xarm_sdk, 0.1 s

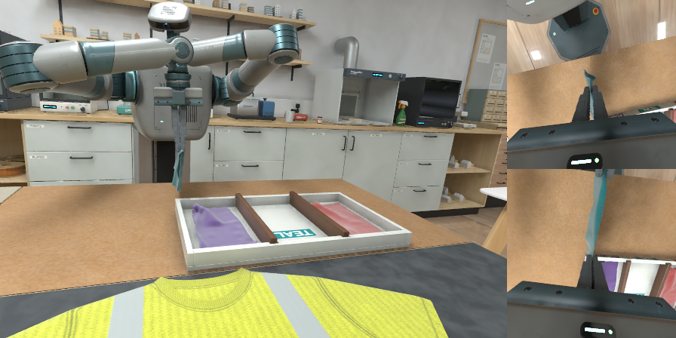R 470 -104 180, 0 4 -100, 29 96 4, 2. L 300 -55 180, 1 5 -100, 29 96 5, 8. Base. Camera 1335 -382 343, -83 51 -23, 51 86 6
right.set_servo_cartesian([470.4, -104.2, 180.2, 177.7, -0.5, 163.3])
right.set_gripper_position(16)
left.set_servo_cartesian([300.1, -55.0, 180.0, 177.3, -0.1, 163.1])
left.set_gripper_position(52)
base.move(0.0, 0.0, 0.0)

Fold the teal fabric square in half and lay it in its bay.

right.set_servo_cartesian([525.3, -65.6, 180.0, 172.3, -0.6, 163.8])
right.set_gripper_position(32)
left.set_servo_cartesian([354.5, -17.2, 181.0, 171.9, -0.6, 163.6])
left.set_gripper_position(38)
base.move(0.1, -0.1, 0.0)
